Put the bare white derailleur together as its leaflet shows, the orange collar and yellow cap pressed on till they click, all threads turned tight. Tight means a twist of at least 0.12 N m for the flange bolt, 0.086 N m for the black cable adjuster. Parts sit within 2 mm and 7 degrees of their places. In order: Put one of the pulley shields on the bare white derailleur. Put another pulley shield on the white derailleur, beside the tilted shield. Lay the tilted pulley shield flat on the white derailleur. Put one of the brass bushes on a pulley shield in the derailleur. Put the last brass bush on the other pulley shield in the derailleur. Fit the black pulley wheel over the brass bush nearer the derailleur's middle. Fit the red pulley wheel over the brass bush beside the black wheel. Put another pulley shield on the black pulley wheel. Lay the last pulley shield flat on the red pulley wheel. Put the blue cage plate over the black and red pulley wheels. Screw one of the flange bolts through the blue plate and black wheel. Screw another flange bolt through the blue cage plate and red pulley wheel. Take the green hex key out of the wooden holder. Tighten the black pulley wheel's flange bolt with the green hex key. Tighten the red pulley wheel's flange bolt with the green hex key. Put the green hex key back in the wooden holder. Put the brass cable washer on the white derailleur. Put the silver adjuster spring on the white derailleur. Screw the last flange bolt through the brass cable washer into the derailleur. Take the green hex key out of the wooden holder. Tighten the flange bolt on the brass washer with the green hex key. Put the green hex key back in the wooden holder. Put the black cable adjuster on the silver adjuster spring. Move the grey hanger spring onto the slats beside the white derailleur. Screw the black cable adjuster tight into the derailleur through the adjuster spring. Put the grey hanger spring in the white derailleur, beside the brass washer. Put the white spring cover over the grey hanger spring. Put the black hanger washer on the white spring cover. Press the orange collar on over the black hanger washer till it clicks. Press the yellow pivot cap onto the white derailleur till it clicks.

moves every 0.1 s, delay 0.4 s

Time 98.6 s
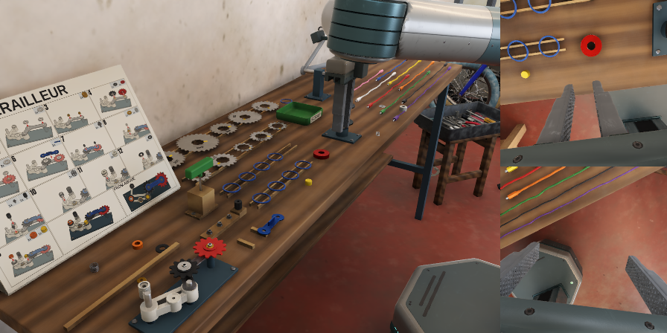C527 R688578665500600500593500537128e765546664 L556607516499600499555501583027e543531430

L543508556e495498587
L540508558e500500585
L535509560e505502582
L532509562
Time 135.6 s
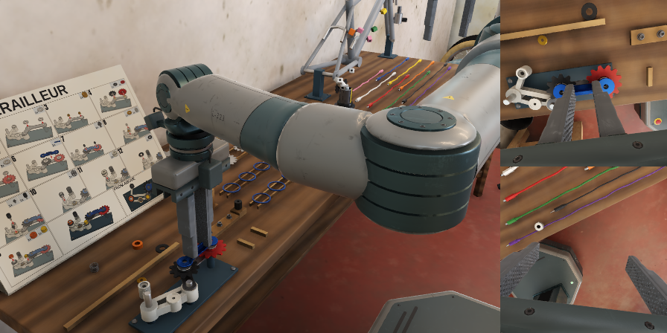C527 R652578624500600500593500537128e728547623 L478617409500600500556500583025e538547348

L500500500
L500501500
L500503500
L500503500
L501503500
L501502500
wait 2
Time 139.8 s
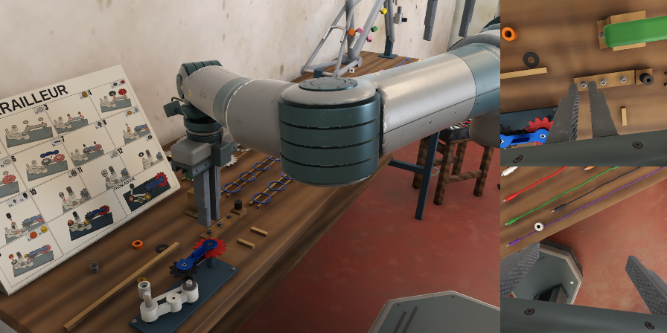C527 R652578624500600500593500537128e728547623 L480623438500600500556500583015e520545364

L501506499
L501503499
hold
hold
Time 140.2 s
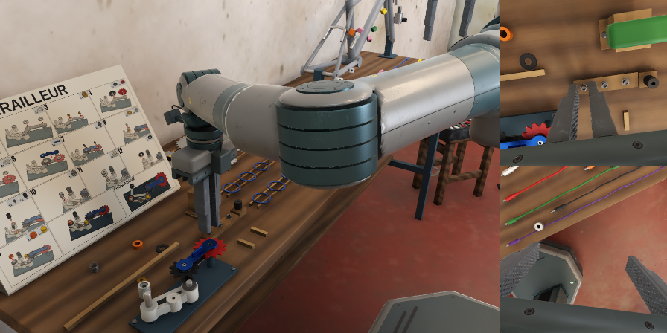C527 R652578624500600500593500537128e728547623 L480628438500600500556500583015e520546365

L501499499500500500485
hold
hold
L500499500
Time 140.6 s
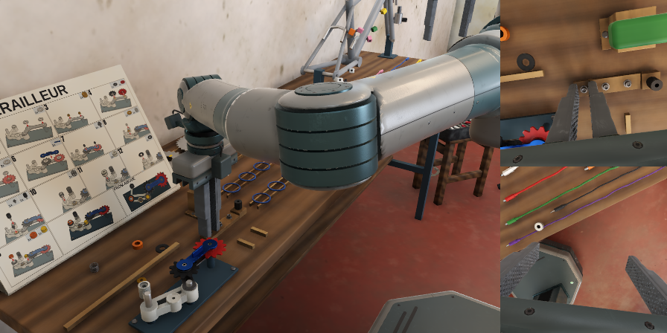C527 R652578624500600500593500537128e728547623 L480629438500600500556500583015e520546365

hold
hold
L501491499
L501483499500497500500
L500474496500481500500
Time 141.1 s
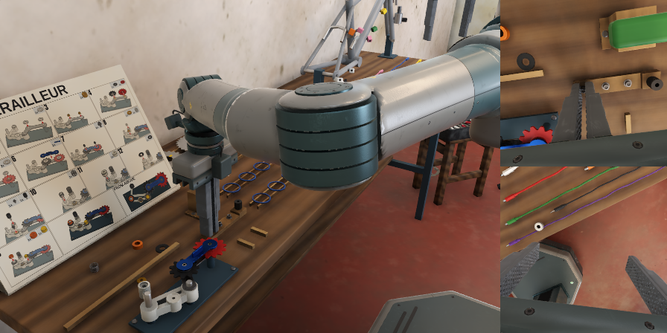C527 R652578624500600500593500537128e728547623 L480629438500600500556500583007e520546365

L499469492500463500500
L497468485500447500500
L496469479500439500500
L495472473500435500500
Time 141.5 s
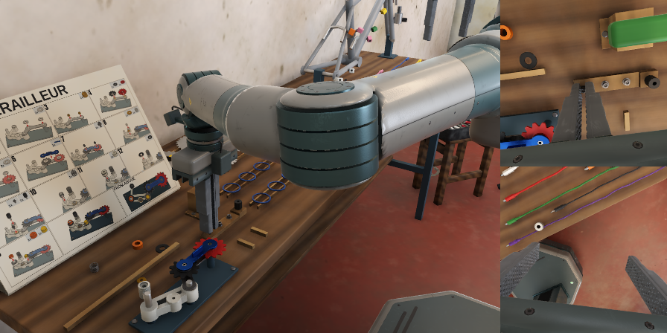C527 R652578624500600500593500537128e728547623 L480625438500600500551500586007e521546364

L494476469500434500500
L494483465500434500500
L493488463500434500500
L493493462500433500500
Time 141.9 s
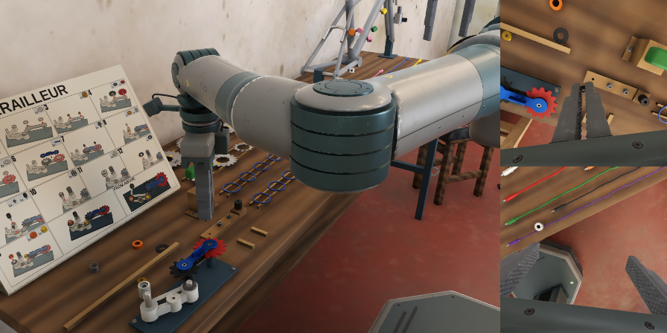C527 R652578624500600500593500537128e728547623 L479616433500600500499500600007e523545361

L492495461500433500500
L492498461500434501500
L492500461500434501500
L493505462499435500500
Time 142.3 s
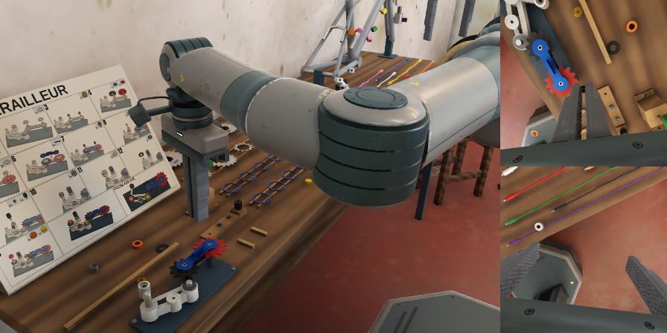C527 R652578624500600500593500537128e728547623 L477610422500600500431500572007e529545356

L494508466500439500500
L495512476500455500500
L498513487500473501500
L500509495
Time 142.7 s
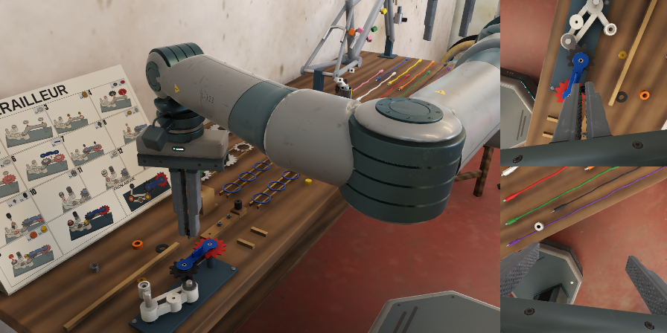C527 R652578624500600500593500537128e728547623 L475610409500600500400500505007e535546350

hold
hold
hold
L501500500500493500500
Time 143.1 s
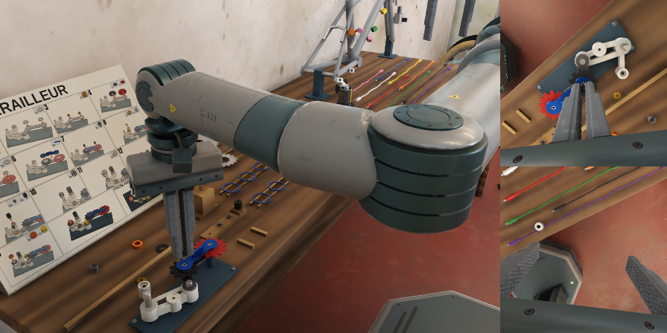C527 R652578624500600500593500537128e728547623 L473614402500600500410500456007e539547347

L501502500500487500500
L501503500500487500500
L501504500
L501505500
L501507500500499500500
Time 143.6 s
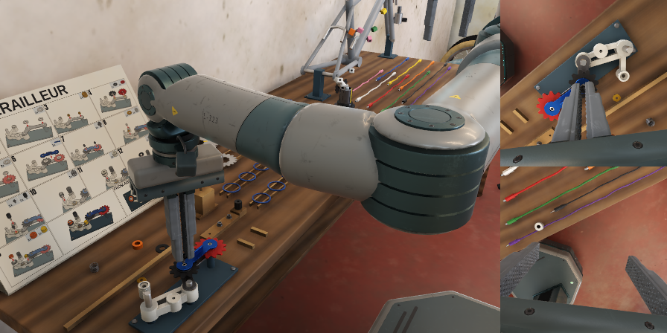C527 R652578624500600500593500537128e728547623 L473615402500600500412500453007e539547347

hold
hold
hold
hold
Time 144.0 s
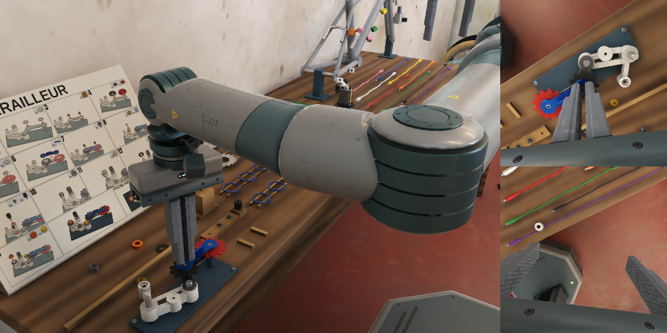C527 R652578624500600500593500537128e728547623 L473616402500600500417500445007e539547347

L500500499
L500494500
hold
hold
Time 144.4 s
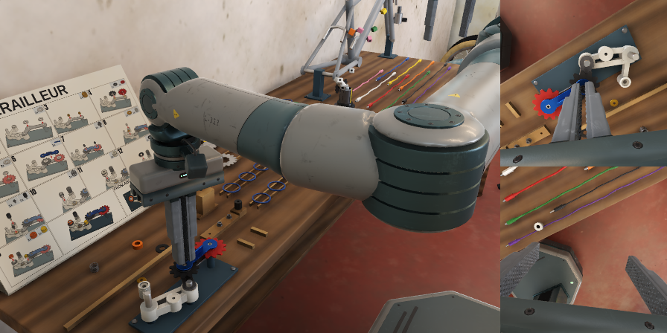C527 R652578624500600500593500537128e728547623 L473618402500600500417500444007e539547348

L500496500
L501500500
L501504500
hold
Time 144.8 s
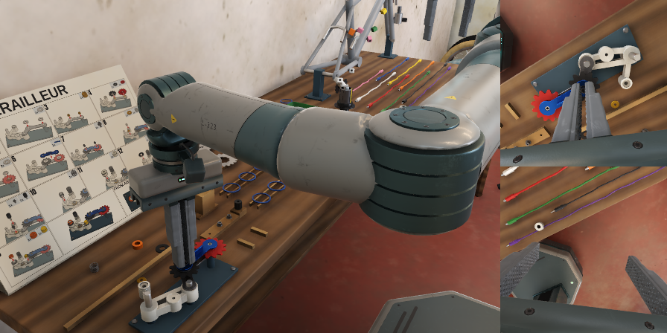C527 R651578623500600500593500537128e728547623 L473618402500600500417500444007e539547348

hold
hold
L501500499500523500500
L501500499500547500500
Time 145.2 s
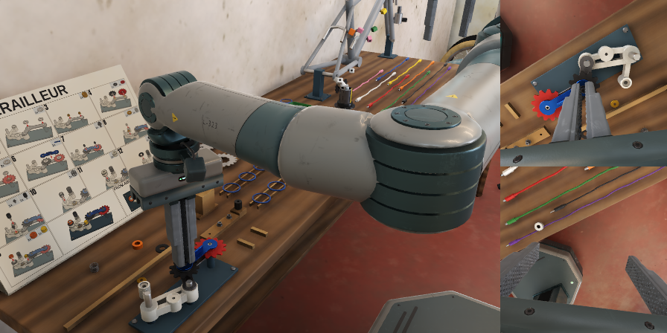C527 R652578624500600500593500537128e728547623 L473618402500600500417500444007e539547348

L501500499500565500500
L501500499500571500500
L500500500500573500500
L500500500500573500500
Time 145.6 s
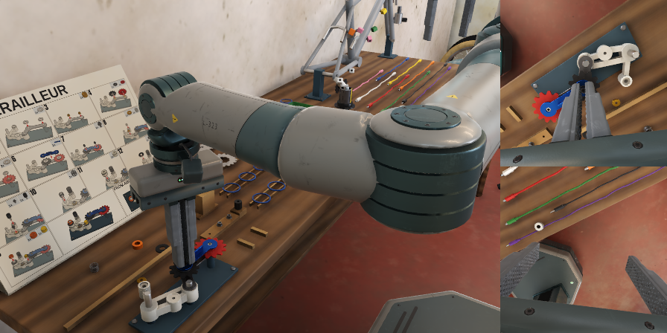C527 R652578624500600500593500537128e728547623 L473618402500600500407500462007e539547347

L500500500500573500500
L500500500500573500500
L500500500500574500500
L500500500500574501500
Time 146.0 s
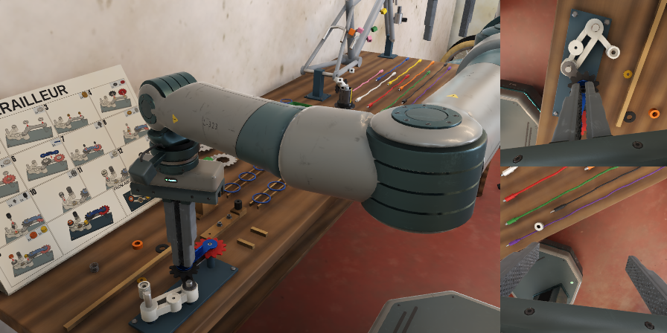C527 R652578624500600500593500537128e728547623 L473618402500600500405500532007e539547347

L500500500500574501500
L500500500500574501500
L500499500500573500500
L500499500500573500500
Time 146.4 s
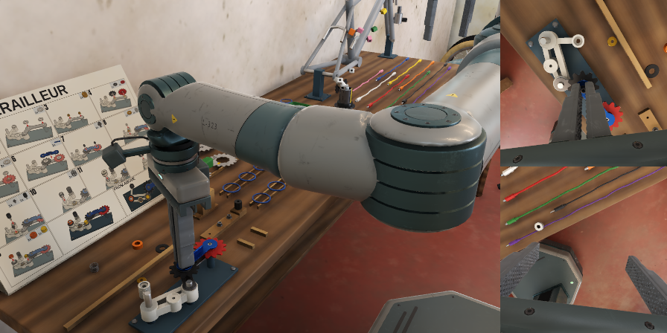C527 R652578624500600500593500537128e728547623 L473618402500600500460500592007e538546348

L500499500500573500500
L500499500500574501500
L500499500500574501500
L500499501500574501500
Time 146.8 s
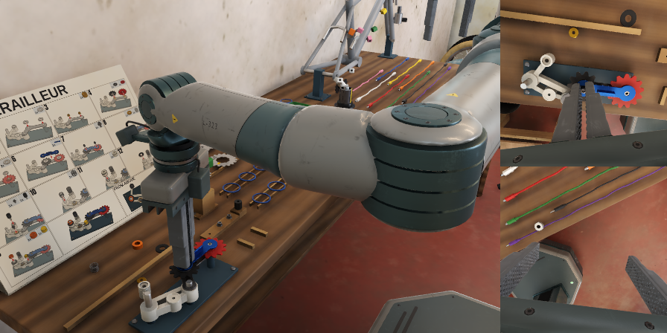C527 R652578624500600500593500537128e728547623 L473618402500600500541500591007e539546348

L500499501500574500500
L500499501500574500500
L500499501500573500500
L500499501500573500500
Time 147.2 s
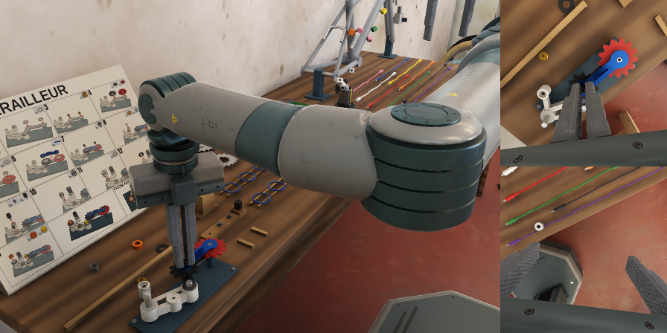C527 R652578624500600500593500537128e728547623 L473618402500600500598500520007e539546348

L500499501501573500500
L500499501501574500500
L501499500501574500500
L501499500500574500500e500502500
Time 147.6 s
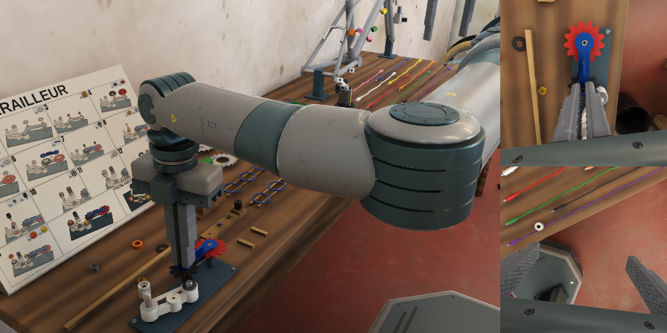C527 R652578624500600500593500537128e728547623 L473618402500600499581499441007e538546348

L501499500500573500500
L501499500500570500500
L501499500501550500500
L501499500501528500500
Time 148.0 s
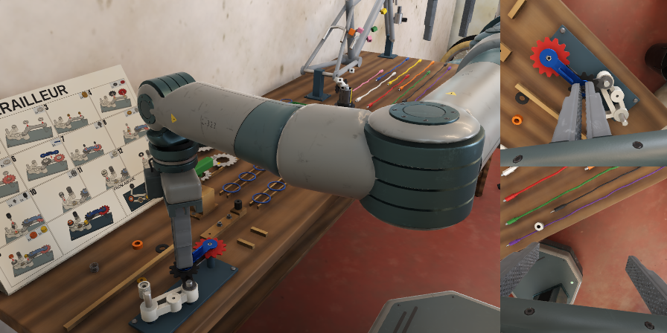C527 R652578624500600500593500537128e728547623 L473618402500600500510500400007e538546348

hold
hold
hold
hold
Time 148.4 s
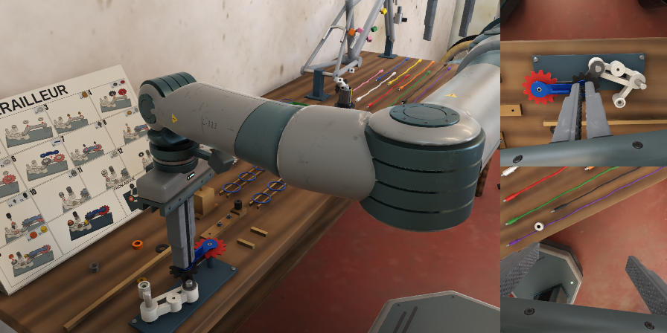C527 R652578624500600500593500537128e728548623 L473618402500600500449500414007e539546348

L501499500500500500510
L501499500500500500505
hold
hold
L501497499
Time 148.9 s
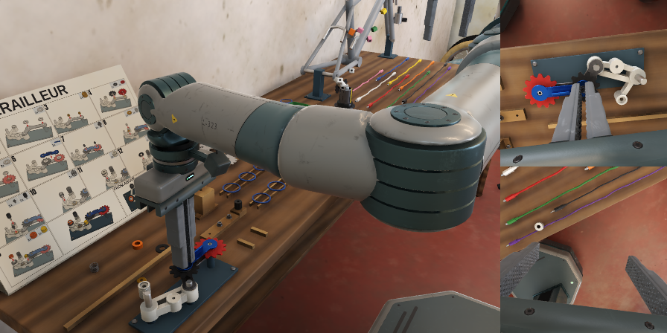C527 R652578624500600500593500537128e728548623 L473618402500600500447500415007e539546348

L501493499
L501492499500488500500
L501494499500468500500
L501497499500448500500
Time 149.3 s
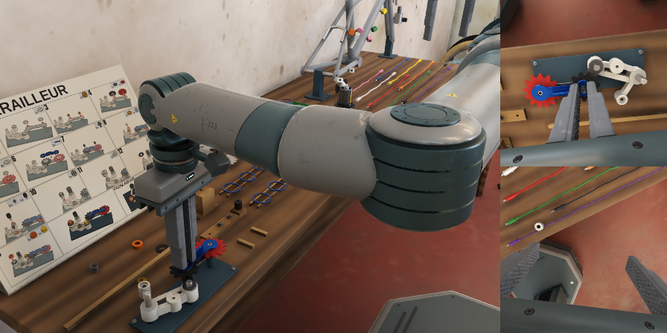C527 R652578624500600500593500537128e728548623 L473618402500600500447500415012e539546348

L501498499500437500500
L501499500500433500500
L501499500500432500500
L501499500500431500500
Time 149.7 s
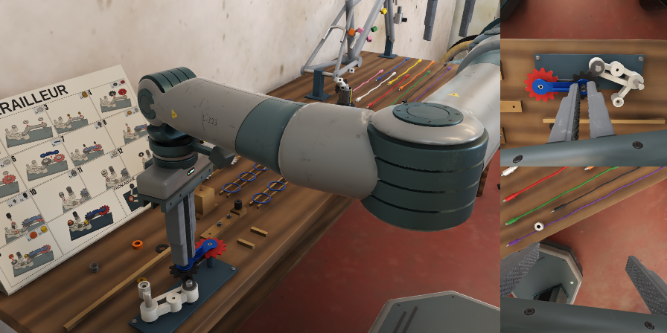C527 R652578624500600500593500537128e728548623 L473616402500600500472500404012e539546347

L501499500500431501500
L500499500500432501500
L501499500500432500500
L501499499500432500500
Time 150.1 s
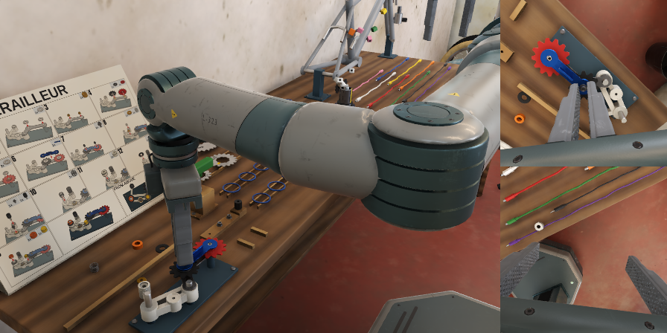C527 R652578624500600500593500537128e728548623 L473616402500600500547500412012e539546347

L501499499500431500500
L501499500500431500500
L501499500500431500500
L501499500500432500500
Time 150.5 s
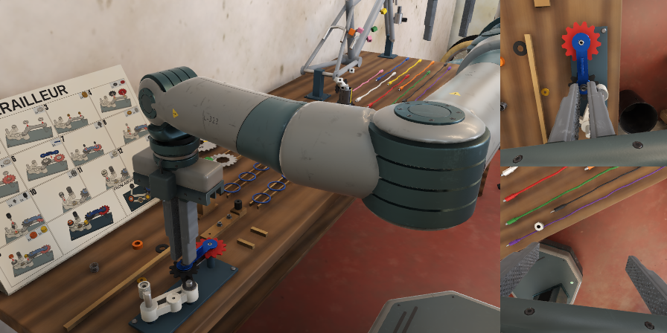C527 R652578624500600500593500537128e728548623 L473616402500600500592500461012e539546347

L501499500500432500500
L500499500500432500500
L501499500501432500500
L501500499501432500500
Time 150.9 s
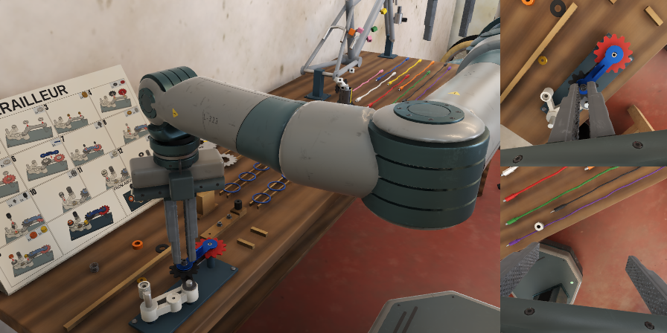C527 R652578624500600500593500537128e728548623 L473616402500600500593500538012e539545347

L501499499500431500500
L501499499500431500500
L501499500500431500500
L501499500500432500500
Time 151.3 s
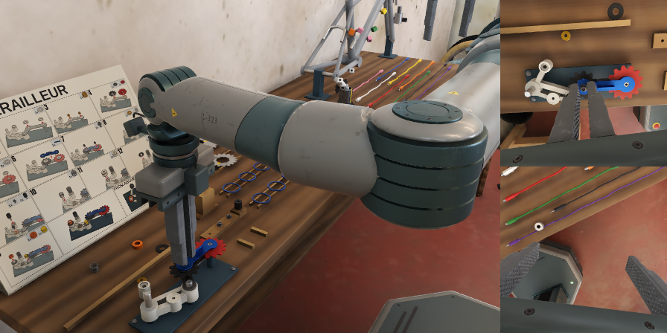C527 R651578624500600500593500537128e728548623 L473616402500600500531500595012e539545347

L501499500500432500500
L500499500500432501500
L500499500500431501500
L501499500500431501500
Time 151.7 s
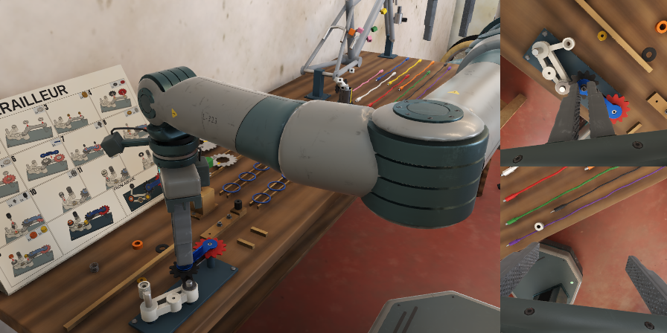C527 R652578624500600500593500537128e728548623 L473616402500600500464500593012e539545347

L501499499501432500500
L501501499501444500500
L501505499501464500500
L501506500500483500500
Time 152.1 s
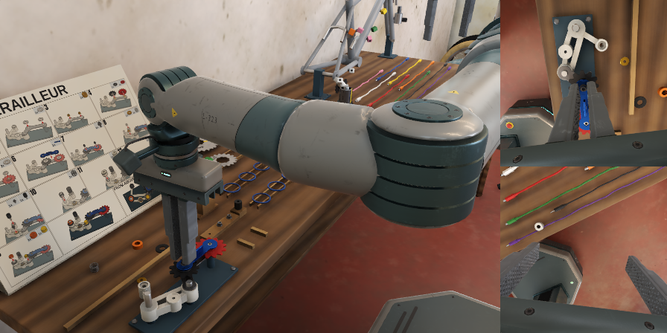C527 R652578624500600500593500537128e728548623 L473616402500600499409500541012e539545348

L501505500
hold
hold
L501499500500500500488
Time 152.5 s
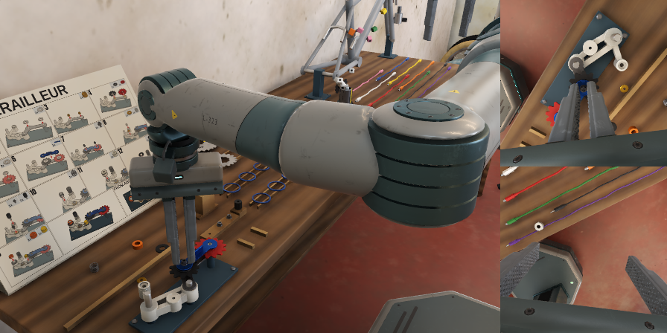C527 R652578624500600500593500537128e728548623 L473617402500600500401500483012e539545347

hold
hold
hold
L501499500500512500500
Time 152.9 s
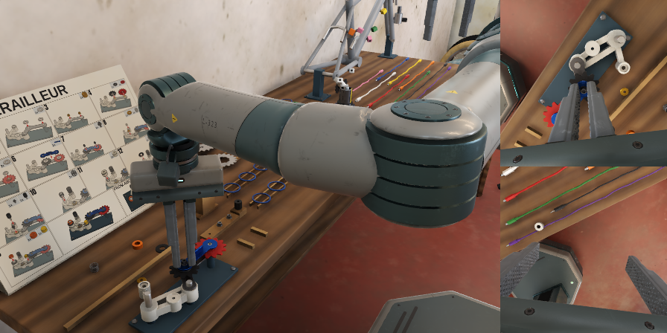C527 R652578624500600500593500537128e728548623 L473618402500600500402500481007e539545348

L501499500500533500500
L501499500500553500500e499503499
L501499500500564500500
L501499500500567500500
L501499500500568500500
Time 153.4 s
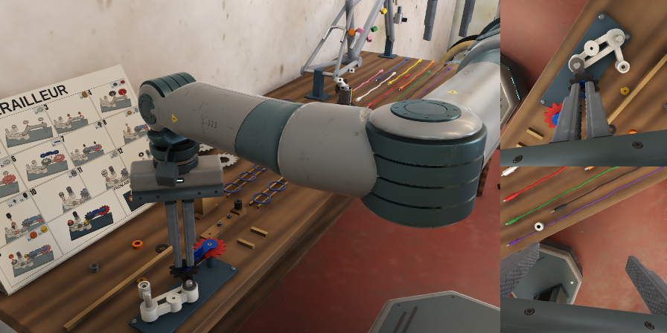C527 R652578624500600500593500537128e728548623 L473618402500600500401500487007e539545348

L501499500500569500500
L501499499500569500500
L501499499500569500500
L501499499499569500500
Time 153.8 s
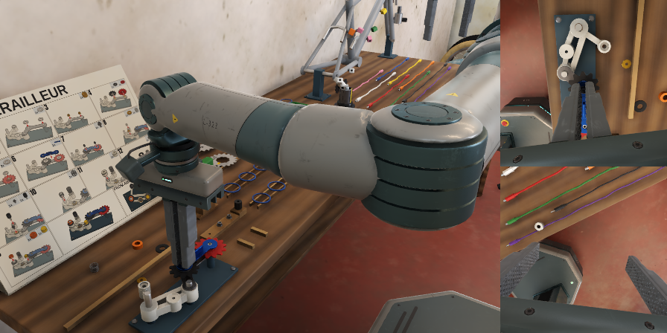C527 R651578623500600500593500537128e728548623 L473618402500600500416500554007e539546347

L501499499499569500500
L501499499499569500500
L501499499499569500500
L501499499500569500500
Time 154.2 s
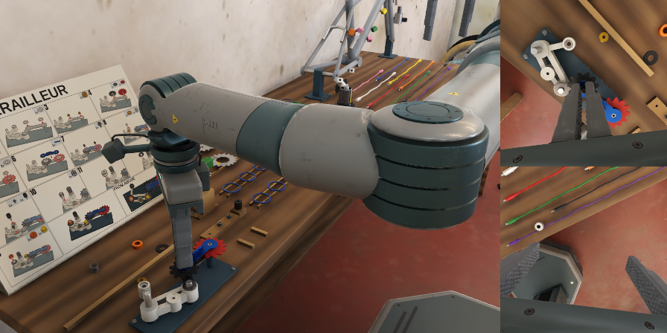C527 R652578624500600500593500537128e728548623 L473618402500600500488500599007e539545347

L501499499500569500500
L501499499500569500500
L501499499499569500500
L501499499499569500500
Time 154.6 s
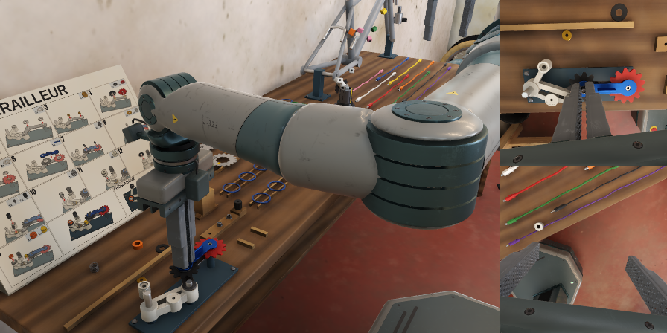C527 R652578624500600500593500537128e728548623 L473618402500600500562500578007e539545347

L501499499499569500500
L501498499500569500500
L501498499500569500500
L501498499500569500500
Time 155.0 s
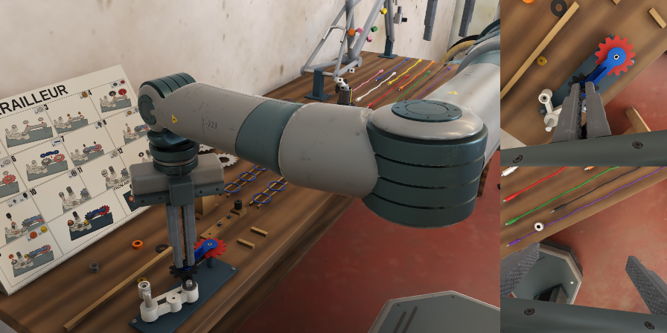C527 R652578624500600500593500537128e728548623 L473618402500600500598500521007e539545347

L501498499500569501500
L501498499500569501500
L501498499500569500500
L501498499500569500500
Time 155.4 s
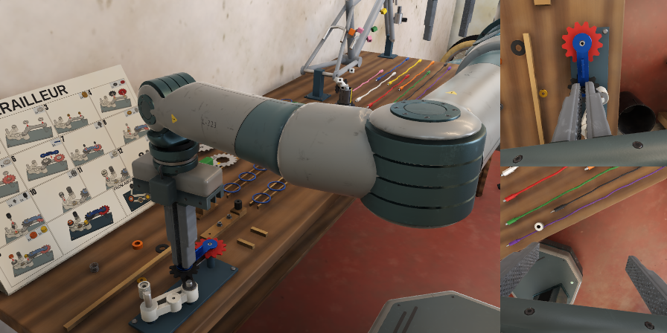C527 R651578624500600500593500537128e728548623 L473618402500600500584500446007e539545348

L501498499500569500500
L501498499500569500500
L501498499500557500500
L501498499500536500500
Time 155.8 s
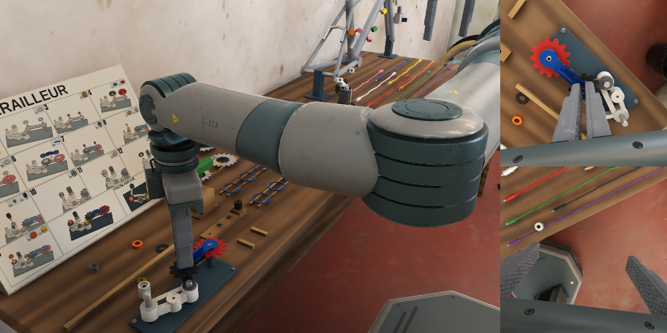C527 R651578624500600500593500537128e728548623 L473618402500600500511500401007e539545347

hold
hold
hold
hold
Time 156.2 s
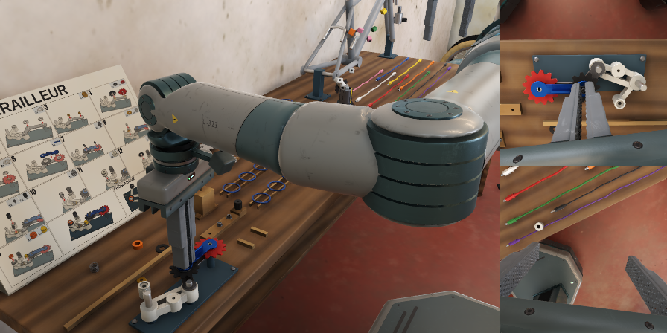C527 R651578624500600500593500537128e728548623 L473618402500600500447500415007e539545347

L501498499499500500510
L501498499499500500505
hold
hold
hold
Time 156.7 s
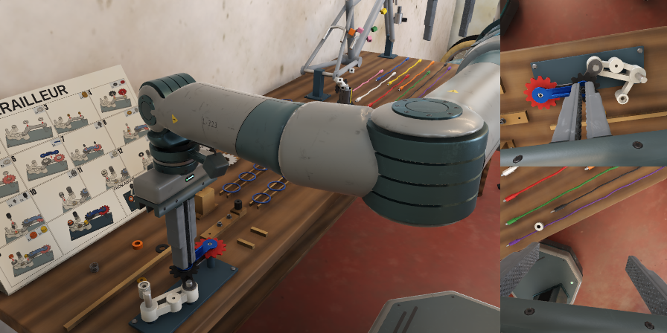C527 R651578624500600500593500537128e728548623 L473618402500600500444500417007e539545347

L501496500
L501492500500497500500
L501492500501478501500
L501495500500457501500
L501498500500441500500
